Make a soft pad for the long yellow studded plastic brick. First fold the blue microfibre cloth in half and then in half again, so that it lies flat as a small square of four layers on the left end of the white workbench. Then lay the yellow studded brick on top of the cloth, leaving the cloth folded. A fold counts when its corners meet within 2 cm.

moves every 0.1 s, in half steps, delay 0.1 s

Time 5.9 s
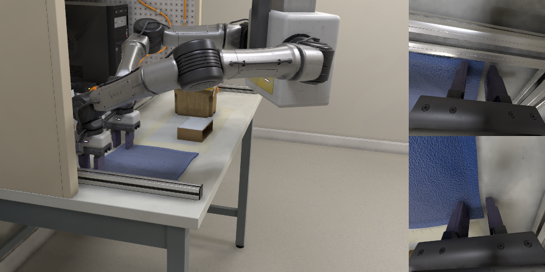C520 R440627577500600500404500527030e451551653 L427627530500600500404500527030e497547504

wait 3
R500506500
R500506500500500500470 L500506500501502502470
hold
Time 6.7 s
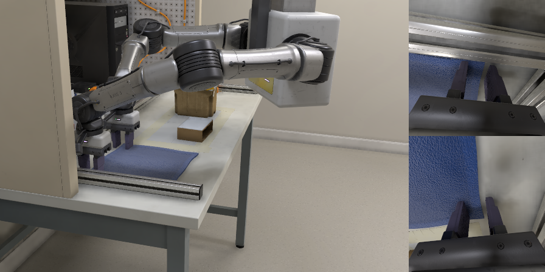C520 R440627577501600500404501527030e451552653 L427627530500600500404500527022e497547504

hold
hold
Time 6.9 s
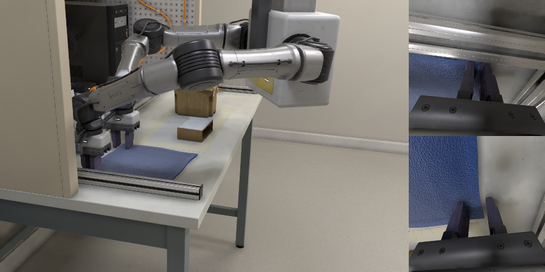C520 R440627577500600500404501527030e451551653 L427627530500600500404500527005e497547504

hold
hold
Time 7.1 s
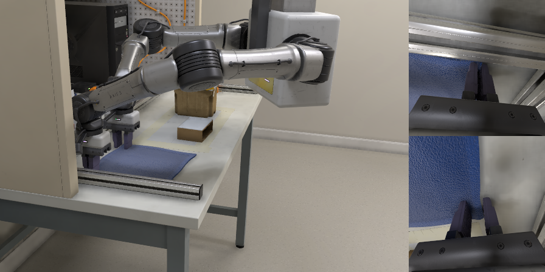C520 R440627577500600500404501527014e451551653 L427627530500600500404500527004e497547504

hold
R499506503 L503504501
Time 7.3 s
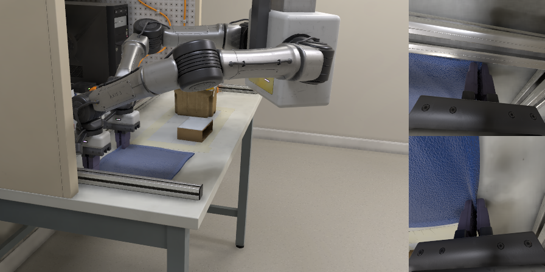C520 R440627577500600500404500527004e451551653 L427627530500600500404500527004e497547504

hold
L501506502
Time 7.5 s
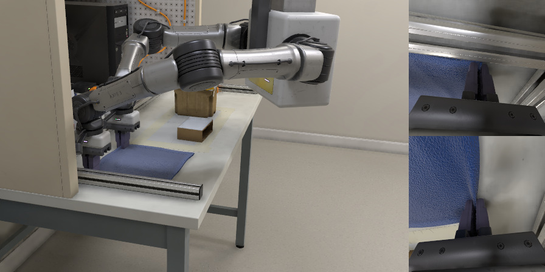C520 R440627577500600500404500527004e451551653 L427626530500600500404500527004e497547504

R501506502
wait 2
R506484501501502504500 L504484499502500503500
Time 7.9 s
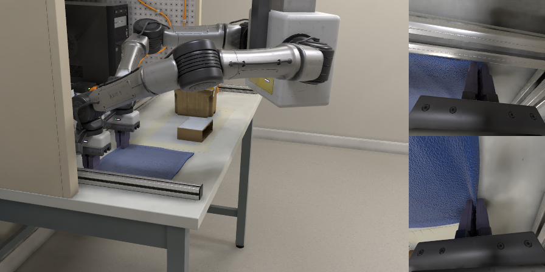C520 R440627577500600500404500527004e451551653 L427627530500600500404500527004e497547504

R512462499502502511500 L512462496503500508500
R526442492504502512500 L526444492504500512500
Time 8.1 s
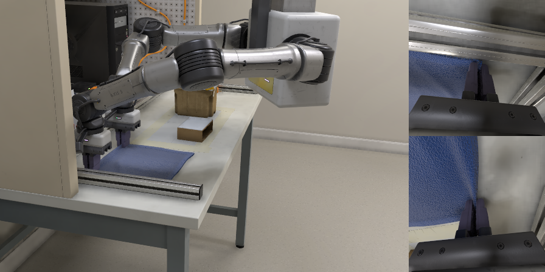C520 R441623577497600500404497528004e451548653 L428623530497600501404497527004e499545501

R541438486505500514500 L541438486505500514500
R555442481506500515500 L555442481505498514500
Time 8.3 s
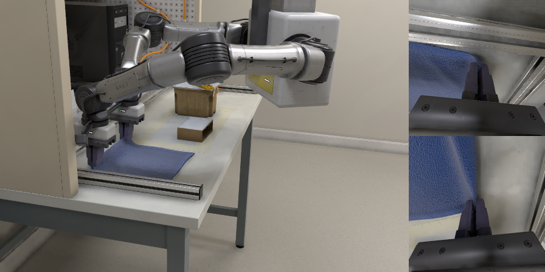C520 R444618576493600501404493528004e452546653 L431618529493600502404493528004e502542499

R564454480506500515500 L566452479505498514500e570458440
R570466478505500514500 L572466477505500514500e577462442
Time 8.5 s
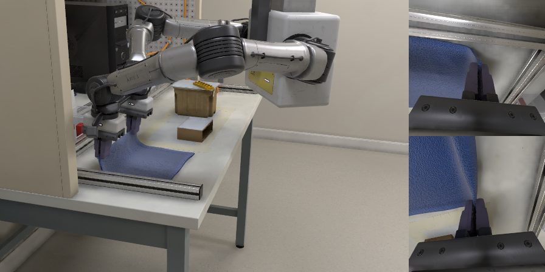C520 R450612574488599503405487528004e453540651 L437612527488599503404488527004e508537492

R575476478505500514500 L573476476505500514500e581478442
R576486477505500514500 L576488477505500514500e588506437
